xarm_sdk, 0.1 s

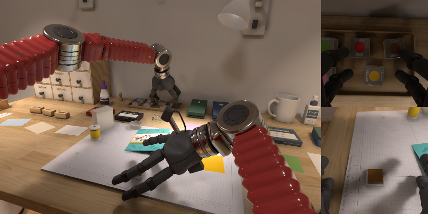R 450 229 35, -59 60 -53, 71 70 0, 126, tips 18 -74 147, 18 74 147, -18 74 147, -18 -74 147. L 734 620 32, 31 31 -90, 71 -70 0, 71, tips 18 43 146, 18 -44 146, -18 -41 147, -18 41 147. Camera 318 -121 305, 44 83 -33, 89 -46 2
right.set_servo_cartesian([449.9, 228.9, 34.9, 179.9, -58.0, 134.7])
right.set_gripper_position(850)
right.move_thumb(18.4, -73.7, 146.5)
right.move_index(18.4, 73.7, 146.7)
right.move_middle(-18.4, 73.9, 146.6)
right.move_ring(-18.4, -73.8, 146.8)
left.set_servo_cartesian([734.0, 619.6, 32.3, -180.0, -26.1, 45.3])
left.set_gripper_position(477)
left.move_thumb(18.4, 42.9, 146.5)
left.move_index(18.4, -43.9, 146.5)
left.move_middle(-18.4, -41.1, 146.9)
left.move_ring(-18.4, 41.2, 146.8)

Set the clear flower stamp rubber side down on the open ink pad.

right.set_servo_cartesian([454.2, 225.3, 40.4, 179.9, -58.0, 134.7])
right.move_thumb(18.4, -73.6, 146.5)
right.move_index(18.4, 73.6, 146.7)
right.move_middle(-18.4, 73.7, 147.1)
right.move_ring(-18.4, -73.8, 147.1)
left.set_servo_cartesian([732.3, 617.8, 39.4, -180.0, -26.1, 45.3])
left.set_gripper_position(482)
left.move_thumb(18.4, 45.9, 146.5)
left.move_index(18.4, -45.9, 146.5)
left.move_middle(-18.4, -46.1, 146.9)
left.move_ring(-18.4, 46.2, 146.8)
